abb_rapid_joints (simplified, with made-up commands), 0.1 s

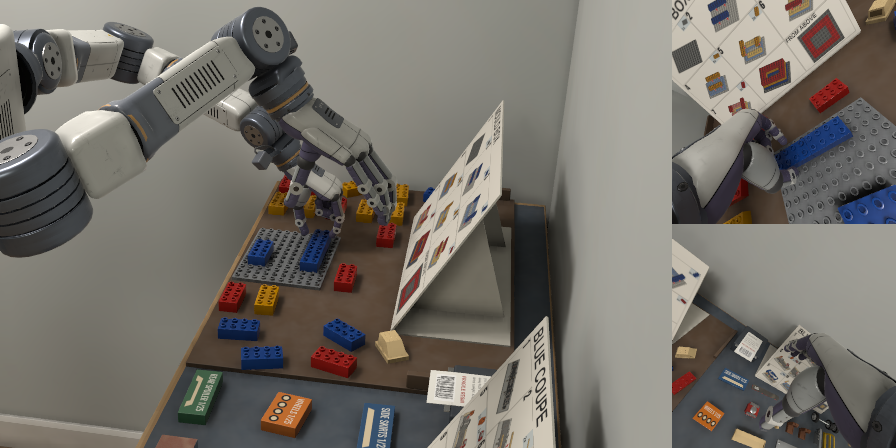R joints 104 26 -83 90 -111 86 -116, 622 -65 1223, 0 0 -100, 100 0 0, 96, tips 15 -12 123, 21 106 124, 4 106 125, -13 107 122, -28 104 102. L joints 9 77 -27 104 55 -42 30, 503 451 911, 1 0 -100, -100 0 -1, 23, tips 14 -19 124, 15 -72 125, 7 -44 65, -10 -42 58, -22 -41 52. Torso joints 767. Base. Camera 797 -1124 1742, -15 88 -45, 98 18 2
T_ROB_R: MoveAbsJ [104.0,26.3,-83.5,90.4,-110.5,86.3,-116.4], v10, fine, tool0;
T_ROB_R: g_MoveTo 96.0;
T_ROB_R: Set_thumb [14.9,-12.0,123.1];
T_ROB_R: Set_index [21.1,105.6,124.2];
T_ROB_R: Set_middle [3.9,106.3,125.3];
T_ROB_R: Set_ring [-12.6,106.7,121.6];
T_ROB_R: Set_little [-28.1,104.4,102.2];
T_ROB_L: MoveAbsJ [8.8,77.4,-27.1,104.2,54.9,-41.9,29.8], v10, fine, tool0;
T_ROB_L: g_MoveTo 23.4;
T_ROB_L: Set_thumb [14.0,-19.5,124.0];
T_ROB_L: Set_index [15.2,-71.9,124.8];
T_ROB_L: Set_middle [6.7,-43.8,65.4];
T_ROB_L: Set_ring [-10.2,-42.3,57.7];
T_ROB_L: Set_little [-22.2,-41.4,52.1];
Set_torso [767.2];
Set_base [0.0,0.0,0.0];

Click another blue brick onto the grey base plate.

T_ROB_R: MoveAbsJ [103.9,26.3,-83.5,90.5,-110.6,86.3,-116.3], v10, fine, tool0;
T_ROB_L: MoveAbsJ [2.4,88.0,-26.3,110.4,55.6,-35.8,38.0], v500, fine, tool0;
T_ROB_L: g_MoveTo 44.8;
T_ROB_L: Set_thumb [15.0,-2.5,124.0];
T_ROB_L: Set_index [15.3,-89.9,124.8];
T_ROB_L: Set_middle [6.7,-43.8,71.4];
T_ROB_L: Set_ring [-10.2,-41.3,61.7];
T_ROB_L: Set_little [-22.2,-40.4,55.1];
